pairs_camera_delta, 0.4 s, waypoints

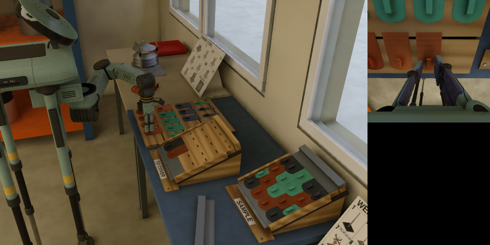R -175 20 1771, 0 86 51, 28 48 -83, 26. Base. Camera 942, 0 -86 -50

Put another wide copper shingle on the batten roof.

position x=+0 y=+10 z=+6 rotation rx=+0.0 ry=+0.0 rz=-0.1 | base forward=+0 left=+0 turn_left=+0.0
